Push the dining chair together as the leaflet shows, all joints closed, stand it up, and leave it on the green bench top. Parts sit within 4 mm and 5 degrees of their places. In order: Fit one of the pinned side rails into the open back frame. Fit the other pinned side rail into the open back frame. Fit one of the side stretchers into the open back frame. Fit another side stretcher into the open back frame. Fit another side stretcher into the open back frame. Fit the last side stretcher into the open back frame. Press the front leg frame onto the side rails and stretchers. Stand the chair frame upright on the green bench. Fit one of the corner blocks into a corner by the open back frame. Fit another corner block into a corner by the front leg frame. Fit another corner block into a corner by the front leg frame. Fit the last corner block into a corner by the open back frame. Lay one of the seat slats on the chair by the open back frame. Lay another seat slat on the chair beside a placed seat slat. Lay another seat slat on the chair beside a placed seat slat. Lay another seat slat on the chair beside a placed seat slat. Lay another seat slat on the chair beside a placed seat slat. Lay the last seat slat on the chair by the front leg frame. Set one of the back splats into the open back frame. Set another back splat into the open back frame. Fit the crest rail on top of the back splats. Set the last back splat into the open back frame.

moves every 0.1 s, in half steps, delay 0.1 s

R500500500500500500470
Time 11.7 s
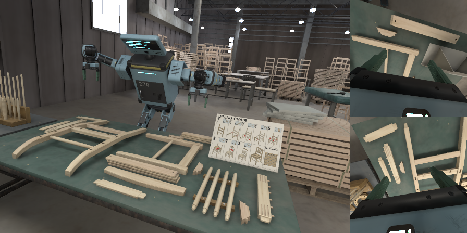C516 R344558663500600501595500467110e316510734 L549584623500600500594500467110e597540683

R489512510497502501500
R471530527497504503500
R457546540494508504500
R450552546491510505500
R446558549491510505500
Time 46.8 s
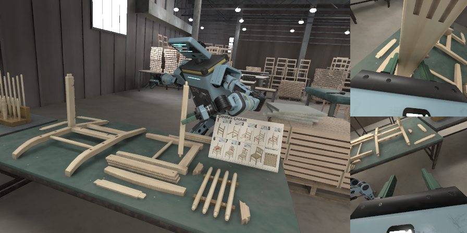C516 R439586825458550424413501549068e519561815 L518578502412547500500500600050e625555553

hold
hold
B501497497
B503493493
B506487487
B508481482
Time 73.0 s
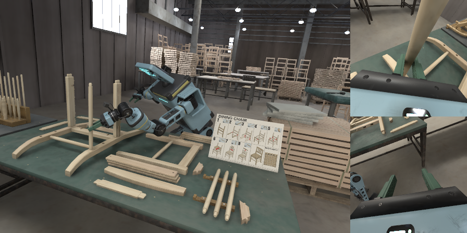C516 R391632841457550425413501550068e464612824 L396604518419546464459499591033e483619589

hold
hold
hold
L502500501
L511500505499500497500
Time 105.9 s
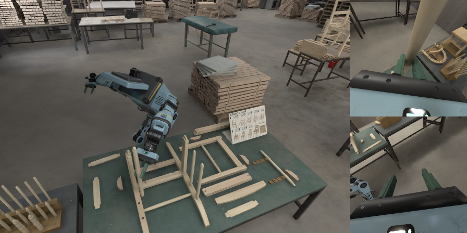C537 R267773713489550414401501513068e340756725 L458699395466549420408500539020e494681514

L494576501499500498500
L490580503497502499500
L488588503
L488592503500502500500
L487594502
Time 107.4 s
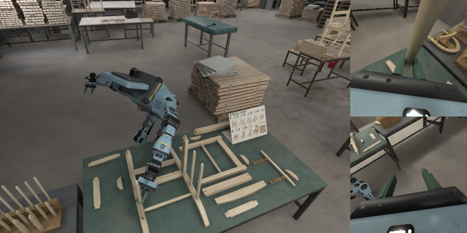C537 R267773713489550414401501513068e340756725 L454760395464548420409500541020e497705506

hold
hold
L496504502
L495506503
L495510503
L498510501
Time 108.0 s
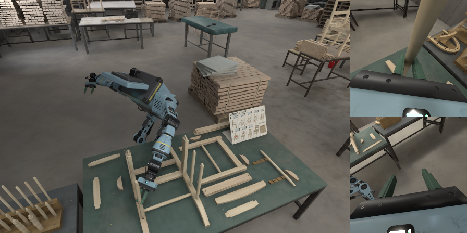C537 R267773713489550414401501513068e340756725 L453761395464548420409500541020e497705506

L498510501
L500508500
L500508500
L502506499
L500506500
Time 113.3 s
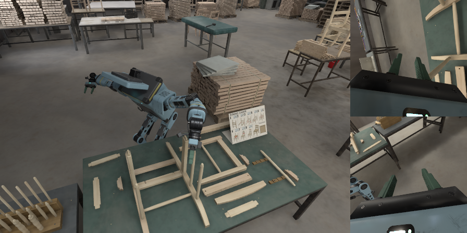C537 R267773713489550414401501513068e340756725 L528704422487572431522569569035e536680535

L559486512507520468500
L555490513507520468500
L552496517509520467500
L549500519509522467500
L548506521509522469500
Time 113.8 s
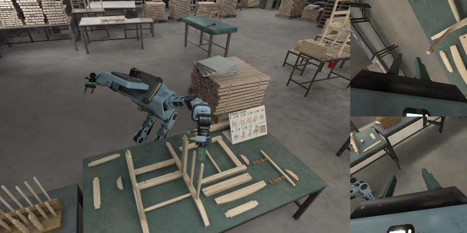C537 R267773713489550414401501513068e340756725 L543702426497579438554553565035e534680533

L545512525512522470500
L541518529512522470500
L536524534512522470500
L532532538513524472500
L529538542513524472500
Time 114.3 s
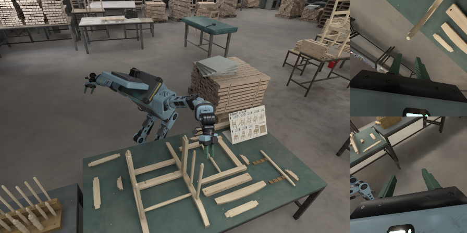C537 R267773713489550414401501513068e340756725 L554707434508584446578528555035e539681537

L522544545514524473500
L517548549517524474500
L513554554515522475500
L507562561511516481500
L502564564507510488500e527488560
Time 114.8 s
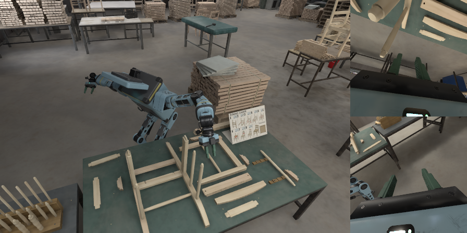C537 R267773713489550414401501513068e340756725 L558721448517587454592503540035e549681550

L496562562
L493550550
L495528527503500501500
hold
hold
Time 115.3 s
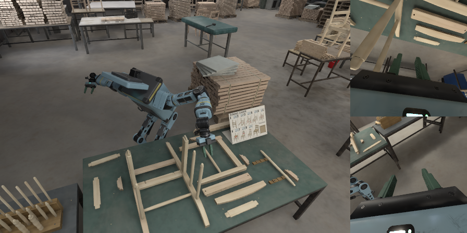C537 R267773713489550414401501513068e340756725 L558732458519588455592500538035e552679559

hold
hold
hold
B498501500
B493504500
B488508500
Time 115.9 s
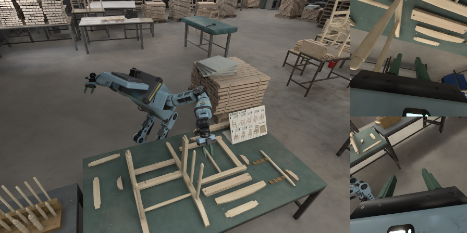C537 R267773714489550414401501513068e341756726 L558732458519588456592499538035e553679559

B482511500
B476514499
B471517499
B466521499
B462523500
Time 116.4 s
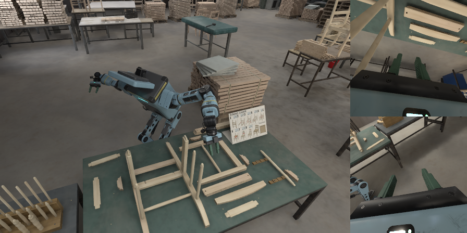C537 R282773720489550414401501513068e356756731 L573731464519588456592500538035e567679565

B457526499
B453529499
B450531499
B446532499
B444533499
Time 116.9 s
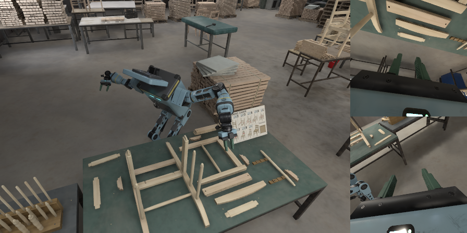C537 R311773731489550414401501514068e385756742 L601732474518588456593500538035e595679575

B441536499
B439537499
B438538499
B437538499
B437538498
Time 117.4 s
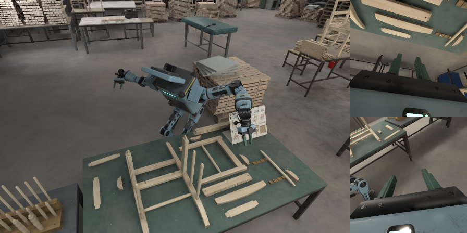C537 R347773745488550414401501514068e421756756 L636732487518588456593500537035e631679588

B437538498
B438538499
B438537499
B440536499
B443535499
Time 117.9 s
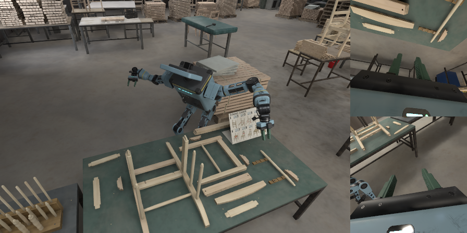C537 R385772759488550414401501515068e458756770 L672732500518588455593500537035e667679601

B445533499
B448531499
B451529499
B456527499
B460524499
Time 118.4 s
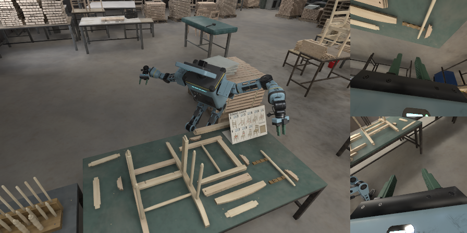C537 R415772771487550414401501515068e488756781 L701732510518588455593500537035e697679611

B464522499
B470519499
B475516500
B480512500
B485508500
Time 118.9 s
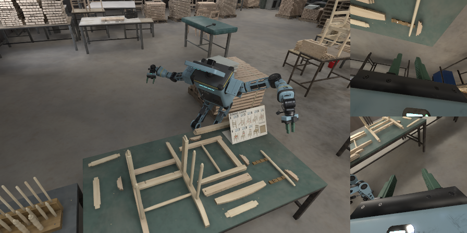C537 R432772777487550414401501515068e506756787 L718732516518588455593500536035e714679617

B491505500
hold
hold
hold
hold
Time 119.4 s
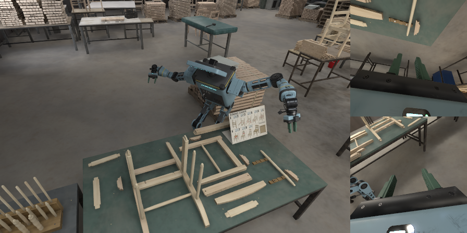C537 R434773778487550414401501515068e508756788 L720732517518588455593500536035e717679618

hold
hold
hold
L498530501
L498562501
L497582499
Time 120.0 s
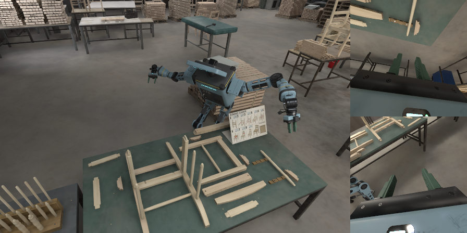C537 R435773778487550414401501515068e508756788 L720736517518588455593500536035e717680617

L496588500
L495592503
L493600503
L495602503
L495604503
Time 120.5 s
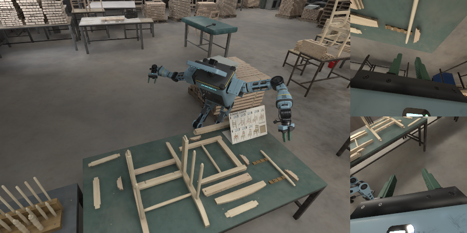C537 R435773778487550414401501515068e508756788 L719761517518588455593500536035e718686612

L495604503500502500500
L496604502e501544469
L499600498e501550469
L498600496e499556465
L500596496
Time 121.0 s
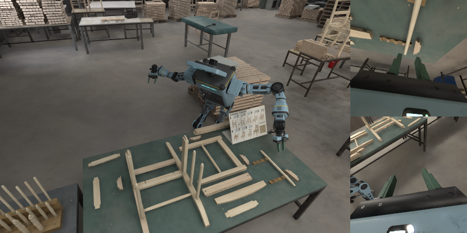C537 R435773778487550414401501515068e508756788 L718789517517588455593500536035e717698603

L501590493
L503580492
L503570492
L501540493
L501514497
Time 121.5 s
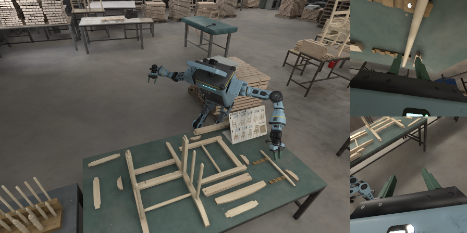C537 R435773778487550414401501515068e508756788 L718810515517588455593500536035e715711596

hold
hold
L502520495
L504538489
L503548488
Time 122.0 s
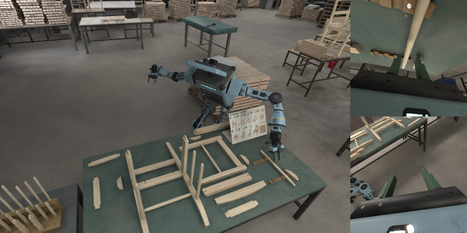C537 R435773778487550414401501515068e508756788 L719814514517588455593500536035e715715595

L506546488
L506546488
L504542489
L503534492
L502526495
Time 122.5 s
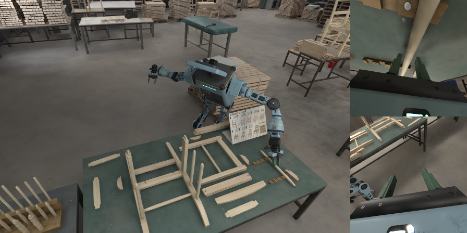C537 R435773778487550414401501515068e508756788 L720825511517588455593500536035e712725592

L503514496
hold
hold
L500500500498500501465
hold
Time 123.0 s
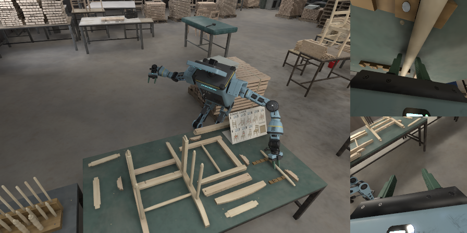C537 R435773778487550414401501515068e508756788 L720828511517588455593500536035e711727591

L500500500500500500500
hold
hold
hold
L500478500
L500456500
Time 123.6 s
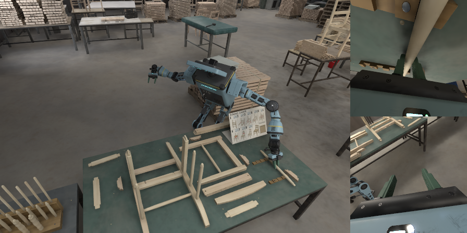C537 R435773778487550414401501515068e508756788 L720828511517588455593500536020e712726591

L500434500
L498428501501500502500
L498424501503496507500
L497430504506490513500
L494432505509484518500
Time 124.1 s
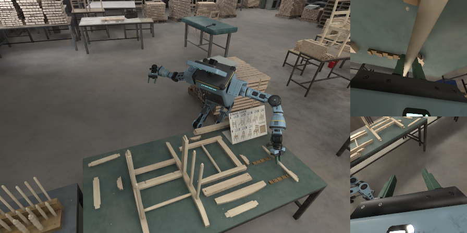C537 R435773778487550414401501515068e508756788 L720810511515589456593503538020e715712595

L486434507511480523500e511474519
L482432509512478525500
L480430510513478527500
L478430510513478527500
L474428510511476528500
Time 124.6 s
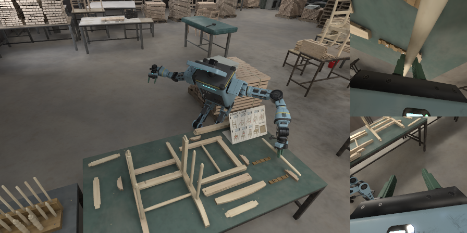C537 R435773778487550414401501515068e508756788 L716792513502595468581517556020e717705600

L471426509511476528500
L469426510511478528500
L468428511511478528500
L468428511511478528500
L465426510513478527500
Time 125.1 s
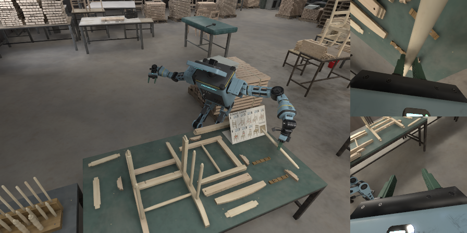C537 R435773778487550414401501515068e508756788 L708772516483596477561529574020e719700604

L463426511511478528500
L461428512511478528500
L461428512511480528500e504494509
L460426510512480530500e504498509
L460428510512478530500
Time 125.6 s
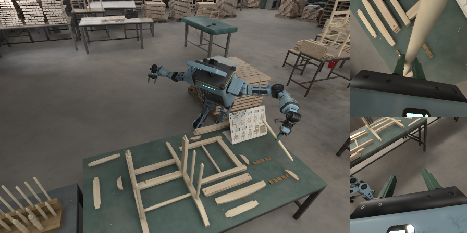C537 R435773778487550414401501515068e508756788 L698752520463591482537532587020e719698606

L460428510511478528500
L459428511511480528500
L460430510511480528500
L462430509511478528500
L460430510512478530500
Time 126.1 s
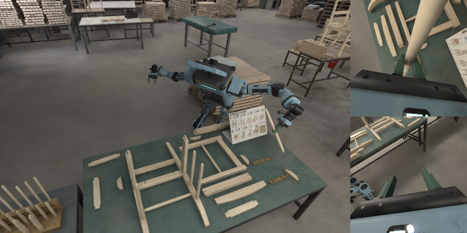C537 R435773778487550414401501515068e508756788 L687733522444581482510529595020e720694609

L460430510510480531500
L462432509509480529500
L465434510511480528500
L466436507511480528500
L468438507511480528500
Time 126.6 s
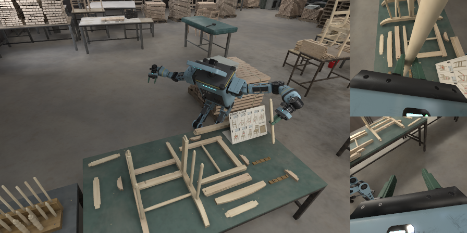C537 R435773778487550414401501515068e508756788 L677715525428566477485517597020e721692614

L470444508510482526500
L472446507510482526500
L476452505509484524500
L478458506508486521500
L488476503503492512500
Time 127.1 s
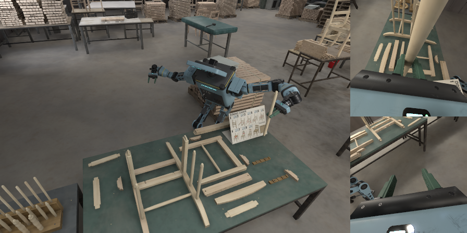C537 R435773778487550414401501515068e508756788 L669701527419550470467502594020e722690618

hold
L499500498
hold
hold
B502499500
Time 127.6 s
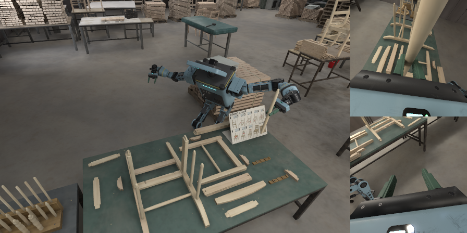C537 R435773778487550414401501515068e508756788 L668699527418548469465500593020e723690619

B506496500
B511494500
B515492500
B519489500
B523486500
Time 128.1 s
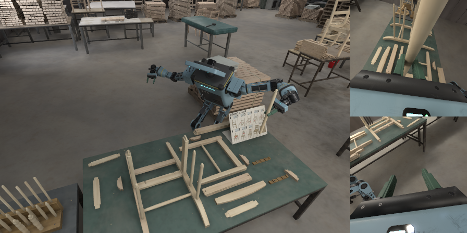C537 R429773776487550414401501515068e502756786 L663699525418548469465500594020e716690616

L498498501 B526484500
B530482500
B534481500
B538478500
B542476499
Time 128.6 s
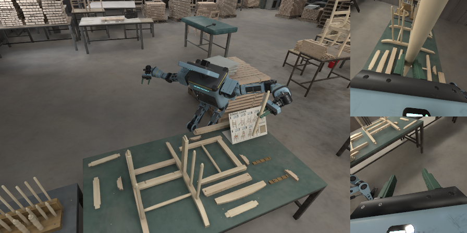C537 R412772770487550414401501515068e483756779 L646699519418548469465500593020e697690609

B545474499
B548473500
B551471500
B553469500
B555467500
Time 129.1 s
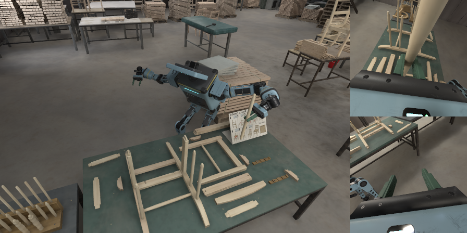C537 R385772759487550414401501515068e455756768 L618699508418548469465500594020e669690598

B557467500
B559466499
B562464499
B563464500
B564463500
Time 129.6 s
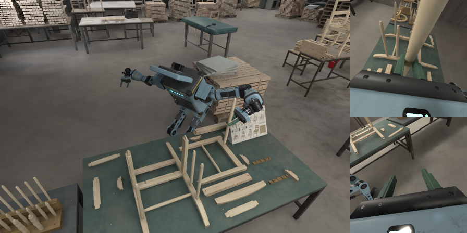C537 R350772747487550414401501515068e420756756 L583699495418548469465500594020e634690585

B564463500
B565462500
B566462500
B566462499
B565462499
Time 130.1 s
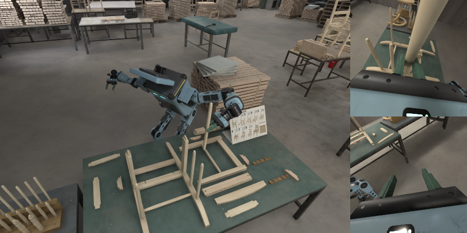C537 R312773733487550414401501515068e382756741 L545699481418548469465500594020e596690571

B565462500
B565462500
B563464500
B561465499
B560465500
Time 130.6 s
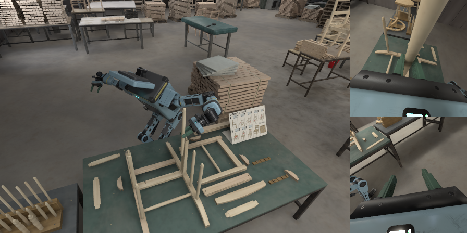C537 R275773719487550414401501516068e345756728 L507699467418548469465500594020e558690557

B558466500
B556468500
B554469499
B551470500
B548472500
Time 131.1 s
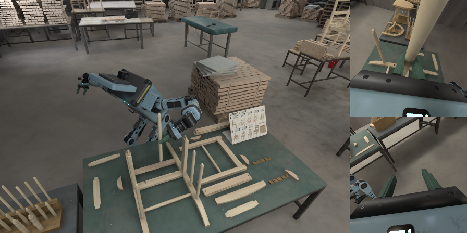C537 R242773707487550414401501516068e313756716 L474699455418548469465500594020e526690545

B545474500
B542476499
B539477500
B535480500
B531482500
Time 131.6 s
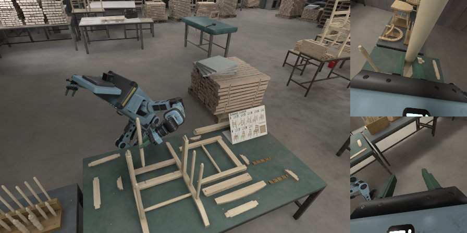C537 R217773698487550414401501516068e289756707 L449699445418548469465500594020e502690536

B527484500
B524486500
B519489500
B515491500
B511493500
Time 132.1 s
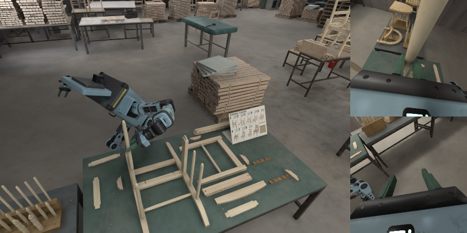C537 R202773693487550414401501516068e276756702 L434699440418548469465500594020e489690531

B507496500
hold
hold
hold
hold
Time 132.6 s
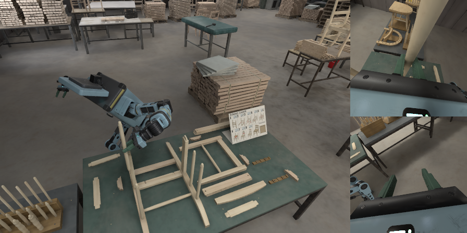C537 R200773692487550414401501516068e274756702 L432699439418548469465500594020e487690531

hold
hold
hold
L529498491498504501500
L555498480496506502500
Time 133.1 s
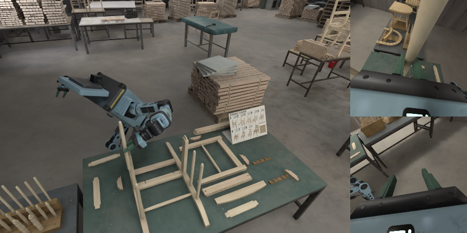C537 R200773692487550414401501516068e274756702 L434698439417548470466501594020e487691530

L562516468495508503500
L557540462495508503500
L538566459496506502500
L520582459
L505592464
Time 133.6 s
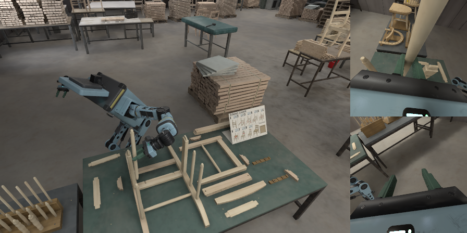C537 R200773692487550414401501516068e274756702 L447711429415545473472504596020e485700519

L498596468
L492600473502498499500
L487602477502496499500
L487600482504494498500
L488598488505494496500
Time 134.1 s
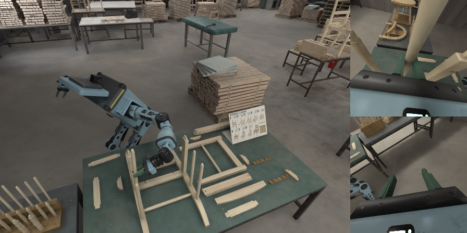C537 R200773692487550414401501516068e274756702 L444737422416545471469502595020e483708514

L490596494505492496500
L495590498505492496500
L498574501504494498500
L500556500
L500530500
